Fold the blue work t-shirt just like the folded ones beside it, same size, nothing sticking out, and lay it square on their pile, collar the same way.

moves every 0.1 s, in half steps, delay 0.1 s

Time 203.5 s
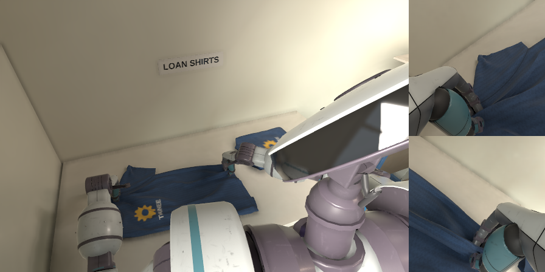C538 R531737475499600501467499594008t522547651i530573653m506577653e642669396 L395736435500600501533501405009t522453651i530427653m506422653e434706302

Rt500489502i500508501m500505501 L500512500t500511502i500492501m500496501
R500512500t499489502 Lt500511502i500491501
Rt499489502i500507502m500505502 Lt500511502i500492501m500496501
R500510500t499490502i500506502m500504502 L500512500t500510501i500494501m500497501
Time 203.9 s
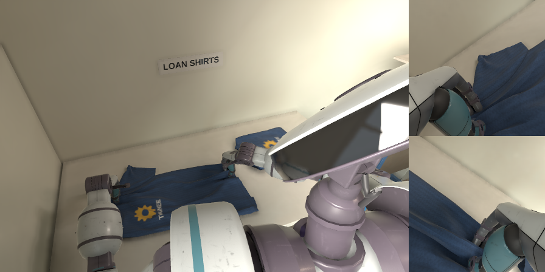C538 R531737475499600501467499594020t522540652i530579654m506580654e642669396 L395736435500600501533501405020t521460652i530421654m506419654e434706302

Rt500493501i500503501m500502501 L500512500t500507501i500497501m500500501
Rt500495501m500501501 L500510500t500502501i500497501m500499501
Lt501492499i500503499m500502499
R500510500t501499500i501500500 Lt502483496i500509498m500505498
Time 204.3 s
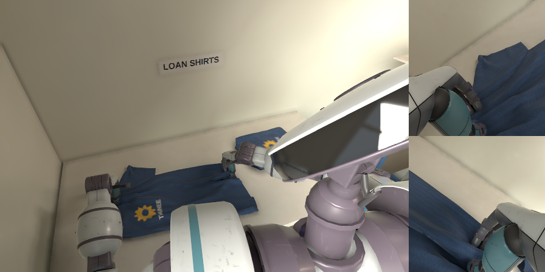C538 R531737475500600501467499594027t521534653i530581654m506581654e642669396 L395736434500600501533501405026t521465653i530418654m506418655e434706302

Rt501507499i500496499m500498499 Lt502478494i500512497m500506498
Rt501513497i500492498m500496499 Lt501486496i500508498
R500508500t502517496i500490497m500495498 Lt500496499i500503499
L500508500t500501501i500500501
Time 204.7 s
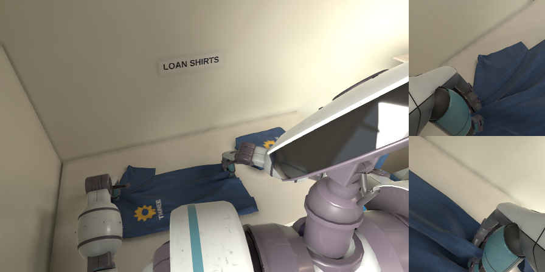C538 R531737475500600501467499594015t522542651i530576653m506578653e642669396 L395736435500600501533501405004t523449650i530426652m506423653e434706302

R500508500t500504500i500498500m500499500 Lt499504502i500498501m500500501
Rt499497501i500501501 Lt499505502
R500508500t499494502i500502502 L500510498i500497501
R500510500m500500501 L500512500t500504501
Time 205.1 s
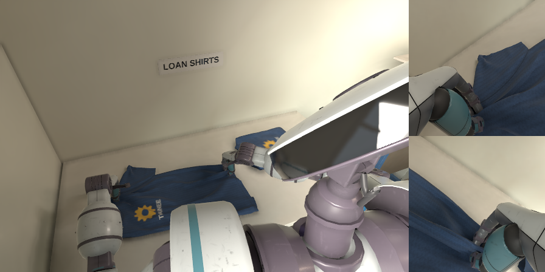C538 R531737475500600501467499594006t522548650i530572652m506576653e642669396 L395736435500600501533501405008t522453651i530426653m506424653e434706302

Rt500495501i500503501m500501501 L500512500t500504501i500497501m500499501
R500512500t500496501 Lt500504501
Rt500496501m500501501 Lt500504501
Rt500495501i500504501 Lt500505501i500497501
Rt499495502i500505502m500502502 Lt500506502i500499502m500500501
R500510500t500502500i500500501m500500501 L500512500t500500501i500499500
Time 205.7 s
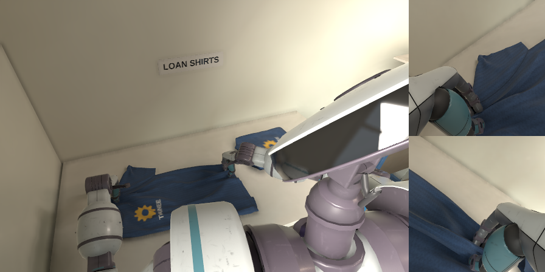C538 R531737475500600501467499594011t522543651i530574653m506576653e642669396 L395736435500600501533501405011t522456652i530424653m506424654e434706302

Rt501511497i500494498m500498499 L500512500t501493498i500502499m500502499
Rt502517495i500490497m500495498 L500512500t501489497i500505498m500504499
R500510500t502520493i500487495m500493497 L500510500t502485495i500509498m500506498
Rt502518493i499488496 Lt502480493i500513496m500507498
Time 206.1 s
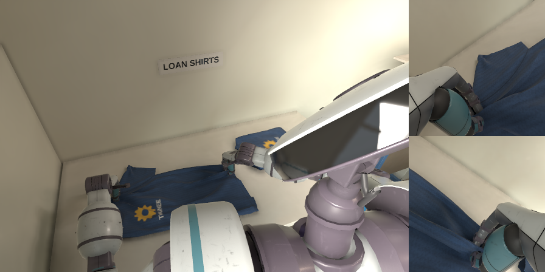C538 R531737475500600501467499594001t523550650i530571652m506573652e642669396 L395736435500600501533501405004t522451651i530427653m506426653e434706302

Rt503525489i499483493m500493497 Lt503474488i500517493m501509496
Rt503527488i499482493m501492498 Lt504473488i499518493m501509497
Ri500481492m501492497 L500510500t504472486i499519492m501510496
Rt504528487i500480492m501491497
R500510500i499479491m500490496 Lt504471486i500520492m500510496
Li499520492
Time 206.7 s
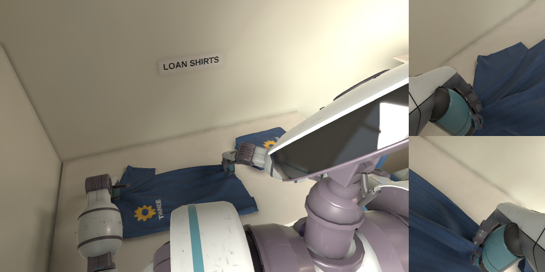C538 R531737475500600501467499594000t523551651i531571653m506571653e642669396 L395736435500600501533501405000t522449651i530428653m506429653e434706302

R500512500t503529486 L500512500t504471486
Ri501478491 Lt504470486i498520492m500510496
Lt504470486
R502510500m501490496
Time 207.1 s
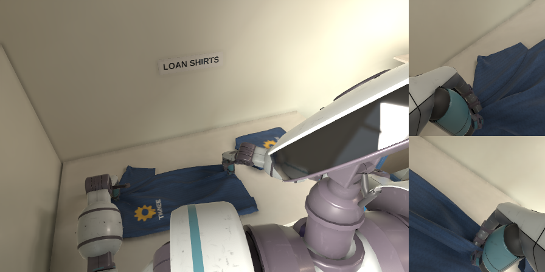C538 R531737475499600501467499594000t523550651i530570653m506571653e642669396 L395736435500600501532501405000t521449651i529429653m506430653e434706302

Rt503530486 Lt505469485i500521491
Lm501510495
Li501522491
Rt502531486
hold
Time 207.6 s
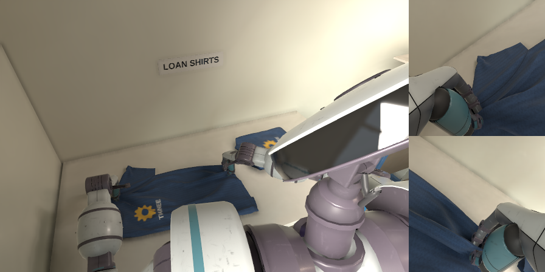C538 R531737475499600501467499594000t524550651i533570653m506571653e642669396 L395736435500600501532501405000t522449651i529429653m505430653e434706302

Rm500489495 Lm501510496
Ri496478490
hold
R500506500t503531485 L500508500
R502494500 L502496498
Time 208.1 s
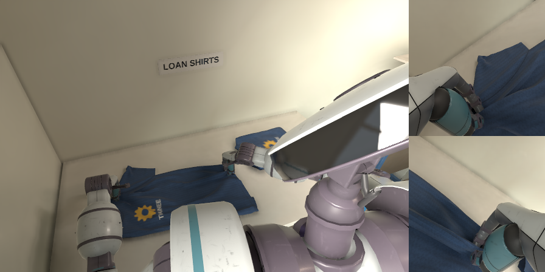C538 R531737474499600501467499594000t521551651i527571653m505570653e642669396 L394736435500600502533502405000t523449651i531429654m505431653e434706302

R502480500500502500500 L502480496
R500466498502500500500 L500468496500500500500t504469485
R500458496502500500500 L500460496502500500500m501509496
R500458496502500500500 L500460494502500500500
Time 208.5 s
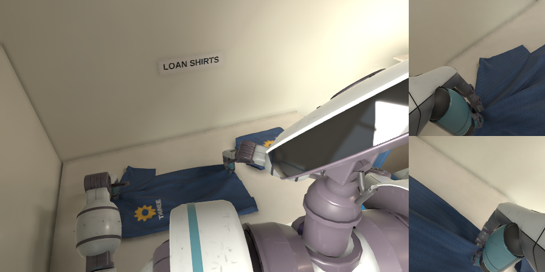C538 R531734475499600501467499594000t520551651i525571653m505570653e643668396 L395733434500600501533501405000t522447651i532429654m506432653e433706302

R500458498502500500500 L500458494i497522490
R502456498502500500500e510480510 L500456496502500502500t504469485
R500454498502500500500e510478510 L500452496
R500450500504500502500e510480508 L500448496504500502500
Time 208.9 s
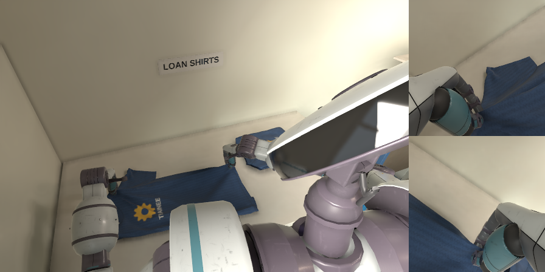C538 R531723474499600504467496594000t520551651i525571653m505570653e645665398 L395722433499600503533503406000t521447651i528429654m506433653e431704301

R500444500504500502500 L500444498506500502500i501523490
R502444500506500502500 L500446498506500502500
R500442502508500502500 L500442500508500502500
R500440502508500504500 L500438500508500502500
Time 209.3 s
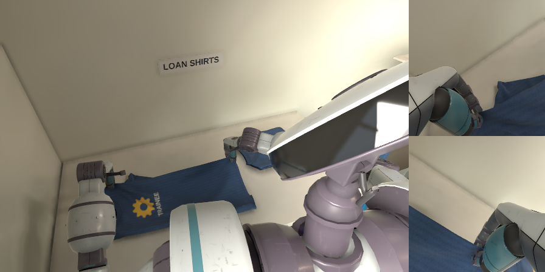C538 R531713474498600507467493594000t520551651i525571653m505570653e647661399 L395712433498600507533507406000t521447651i527428654m506433653e428703302

R500438502508500504500e512478506 L500436498508500502500
R500436502508500502500e510476508 L500434500508500504500
R500432502510500502500e508478508 L500434500510500504500
R500432502510500504500e508480506 L498434500510500504500
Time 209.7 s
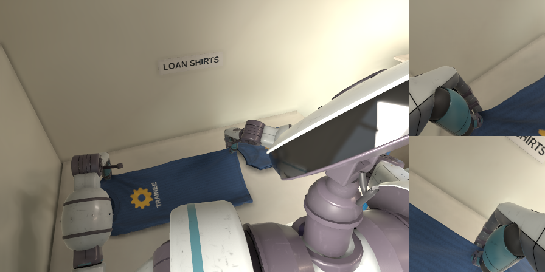C538 R531697475496599514467485593000t520551651i525571654m505570653e650657400 L395696433495599514532515407000t521447651i527428654m506433653e426701303

R500432502510500504500e508478508 L498432498510500504500
R500430504510500504500i504476490e506476508 L498428500510500504500
R498430504510500504500e504478508 L500430500510500502500
R498428504510500504500e504478508 L498428502510500502500
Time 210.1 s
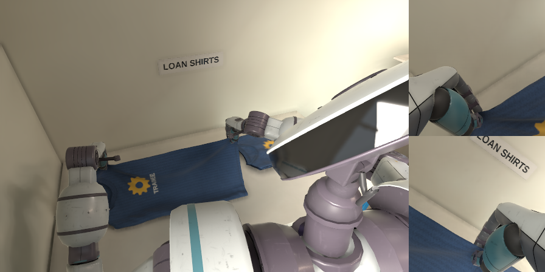C538 R531684476493597521468478592000t520551651i525571654m505570653e652652402 L394683433493598521532522408000t521447651i527428654m506433653e423699304

R498430502510500504500m501489495e502478510 L498430500510500504500
R498428504510500502500e502476510 L498428502508500504500
R498428506508500502500e500474510 L498426502508500504500
R498426508508500504500e498472512 L498428504510500502500
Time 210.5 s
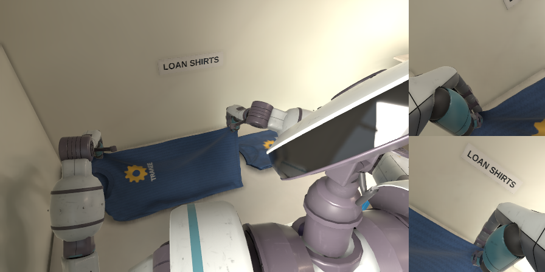C538 R530666477490595529469469590000t520551651i525571654m505570653e652647404 L394665434490595529531530410000t521447651i527428654m506433653e420695308

R498432508508500504500e498476512 L498432506510500502500
R498432510508500504500e496476512 L496432506508500504500
R496428512510500504500e494472512 L496428508508500504500
R496432512510500502500 L496432508508500502500
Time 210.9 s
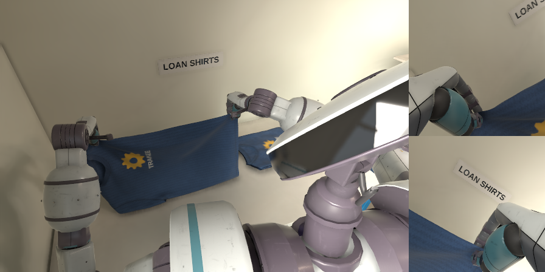C538 R530650479488593535470463588000t520551651i525571654m505570653e652641406 L393649435488593535530537412000t521447651i527428654m506432653e416691314

R496436512508500502500 L496436510508500502500
R496436512508500504500 L496436510508500504500
R496436512508500504500 L496438510508500504500e490478532
R498440514508500502500 L496440512508500502500e492478532
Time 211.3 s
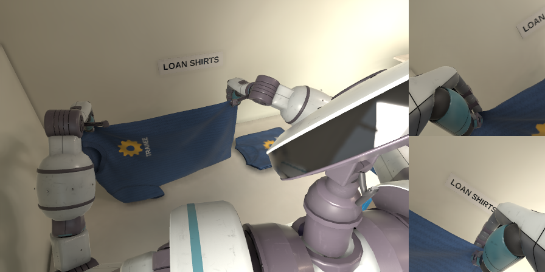C538 R529637482486590541470457585000t520551651i525571654m505570653e650636409 L392636437486591540530542414000t521447651i527428654m506432653e412685320

R498440516508500502500t506531485 L496442512508500502500i502524490
R496444514508500502500 L494442512508500504500
R494448512506500504500e492474510 L494446510508500502500
R496448512506500504500 L494448510508500502500m501510496
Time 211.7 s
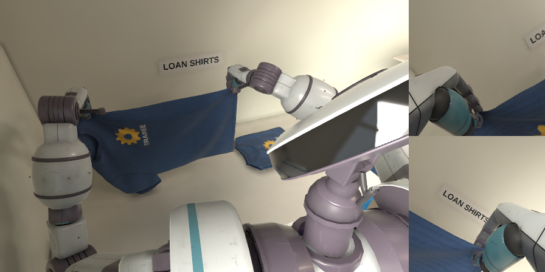C538 R528623486485587546471451582000t520551651i525571654m505570653e648631411 L391622440484588545529548417000t522447651i529429654m506432653e410679327

R496450514508500502500 L496452510508500502500t504469485
R496454512506500502500 L498456512506500502500
R496458512506500502500 L496458510506500502500m500510495
R498460512506500502500 L496460510506500502500
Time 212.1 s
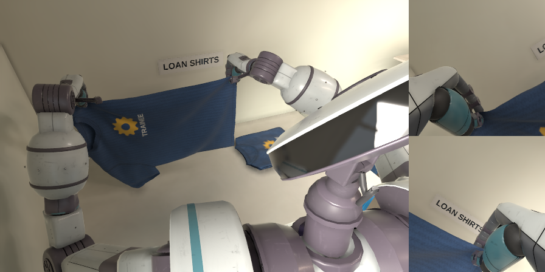C538 R527612489483585550472447580000t520551651i525571654m505570654e646626413 L390611443483585550528552420000t522447651i530429654m506433654e408674332

R498464510506502502500 L496464508506500502500i499524489
R498466510 L496466508504500502500t504469484
R498474508504500502500e496484504 L498472506504500502500
R498484504
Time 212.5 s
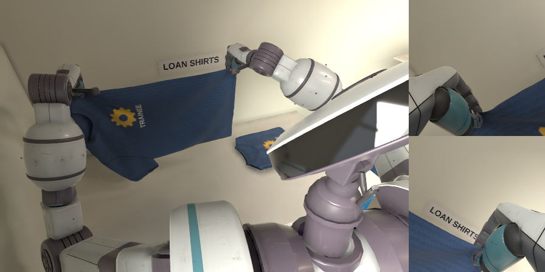C538 R526604491482583553473444579000t520551651i525571654m505570654e644623414 L389603445482583553527556422000t520447651i525428654m505433653e406669335

L500496500
hold
hold
hold
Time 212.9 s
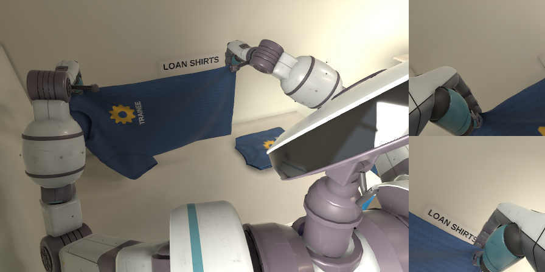C538 R526602492482582554473443578000t520551651i525571654m505570654e644622414 L389601445482582554527557422000t520447651i525428654m505433653e406669336

hold
hold
hold
hold
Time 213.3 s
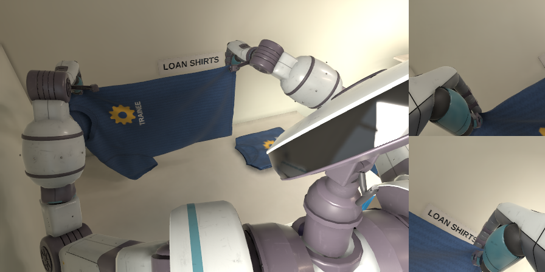C538 R526602492482582554473443578000t520551651i525571654m505570654e644622414 L389601445482582554527557422000t520447651i525428654m505433653e406669336

hold
hold
hold
L500500500
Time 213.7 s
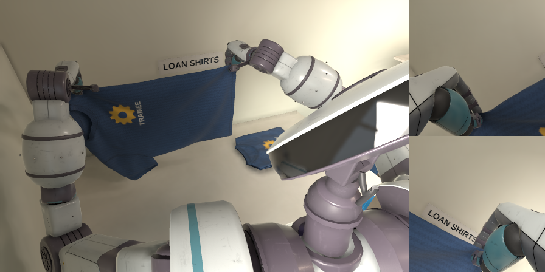C538 R526602492482582554473443578000t520551651i525571654m505570654e644622414 L389601445482582554527557422000t520447651i525428654m505433653e406669336

hold
hold
hold
R500502498 L500502498
R502514496498500500500 L502512496
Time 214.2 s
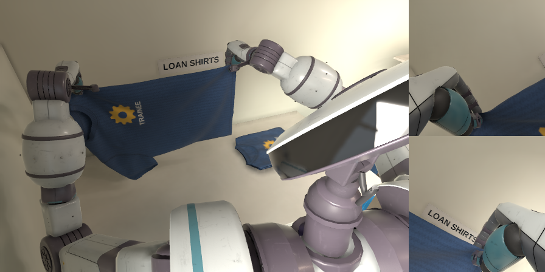C538 R526602492482582554473443578000t520551651i525571654m505570654e644622414 L389601445482582554527557422000t520447651i525428654m505433653e406669336

R504526494 L504526494498500500500
R506534492498498498500 L506534492
R506536488 L506536488498498500500
R508540484498500500500 L508540484498498498500
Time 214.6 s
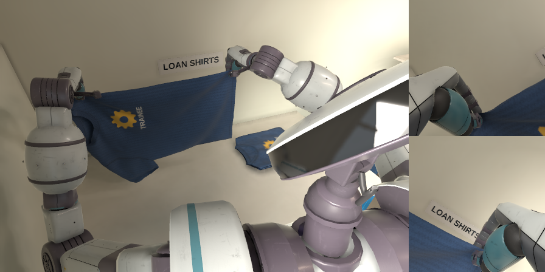C538 R527608490482583553472444578000t520551651i525571654m505570654e646625413 L390607444481583553527556422000t520447651i525428654m505433653e407672333

R510542480496500500500 L508542480496500498500
R512544478496500498500e520516488 L510544476e516532474
R512546474496500498500e522514486 L512546472496500500500
R512548468496500498500e522520484 L514548470496500498500
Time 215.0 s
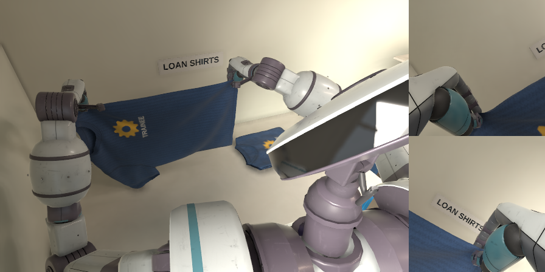C538 R529617486482584551472446579000t520551651i525571654m505570654e649629411 L392616439482584551528554421000t520447651i525428654m505433653e410679328

R513550464496500498500e522524484 L513546466496500498500
R513548462496500498500e524522484 L513548460494500498500
R515546460496500498500e524522482 L513546458494500498500
R515540456496500498500e524518482 L513540456496500498500
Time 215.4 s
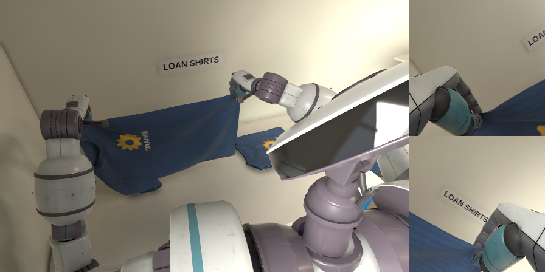C538 R531628478483586549471448581000t520551651i525571654m505570654e654634407 L395627431483586549528552419000t520447651i525428654m505433653e414687319

R515542454494500498500e524518482 L515540454496500498500
R515538454e522516482 L517538454494500498500
R515530454496500500500e522512484 L515530454
R515528456496500498500e520510484 L513526456496500500500
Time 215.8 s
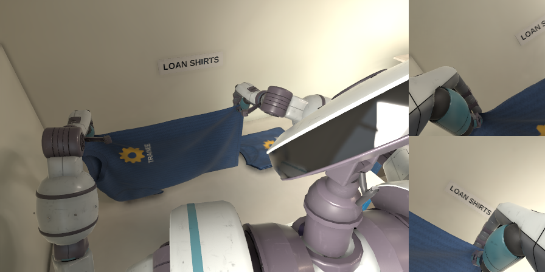C538 R535636468483587547471451582000t520551651i525571654m505570654e660638403 L398635421484587546529549418000t520447651i525428654m505433653e418693309

R513526460496500498500e516510486 L513524460496500500500
R511518464 L511518464496500498500
R512518470496502498500 L510518468
R506508482 L506508482
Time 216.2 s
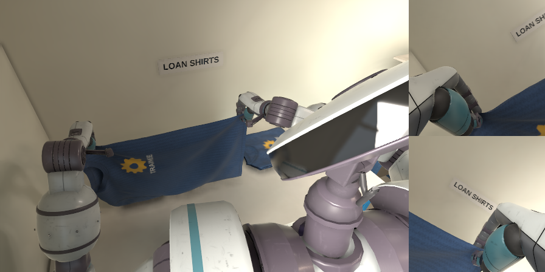C538 R538641459484588545471453583000t520551651i525571654m505570654e664641399 L401640413484588545529547417000t520447651i525428654m505433653e422697301

hold
hold
L498500500
hold
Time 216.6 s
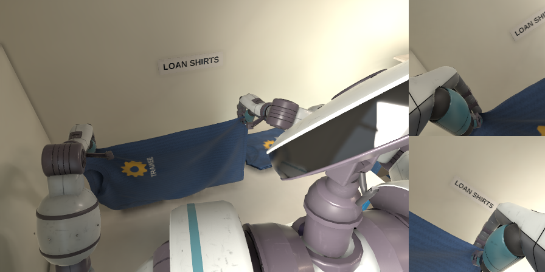C538 R538642458485589544471454584000t520551651i525571654m505570654e664641399 L402641411485588544529547417000t520447651i525428654m505433653e422698299

hold
R504508492 L504508492498500500500
R506518484498500500500 L506518484
R508526478496500498500 L508524478496500498500
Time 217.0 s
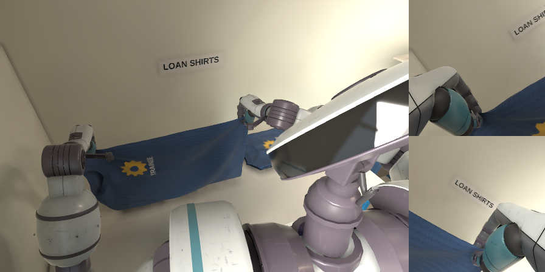C538 R538643457485589544471454584000t520551651i525571654m505570654e665642399 L402642410485589543529546416000t520447651i525428654m505433653e422699299

R510526476496500498500 L508526476496500498500
R510530474496500498500 L510530474494500498500
R510536470494500498500e516508486 L512534470494500498500
R512538468494500498500 L511536466494500498500
